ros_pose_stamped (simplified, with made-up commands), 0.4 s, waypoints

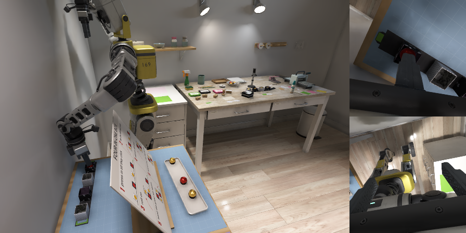R 228 -170 1310, 0 0 -100, 0 -100 0, 110. L 261 394 825, -15 -5 -99, -30 95 0, 0. Base. Camera 80 1128 1372, -25 -86 -44, -96 28 -1
right_pose: {position: {x: 0.2279, y: -0.1705, z: 1.3097}, orientation: {x: -1.000, y: 0.001, z: 0.000, w: 0.000}}
right_gripper: {position: 0.1100}
left_pose: {position: {x: 0.2614, y: 0.3937, z: 0.8247}, orientation: {x: 0.153, y: -0.985, z: 0.011, w: 0.076}}
left_gripper: {position: 0.0000}
base: {forward: 0.0000, left: 0.0000, turn_left: 0.000}

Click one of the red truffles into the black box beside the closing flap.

right_pose: {position: {x: 0.2277, y: -0.1702, z: 1.3097}, orientation: {x: -1.000, y: 0.001, z: 0.000, w: 0.000}}
left_pose: {position: {x: 0.2614, y: 0.3937, z: 0.8167}, orientation: {x: 0.154, y: -0.985, z: 0.010, w: 0.074}}
base: {forward: -0.0006, left: 0.0001, turn_left: 0.000}
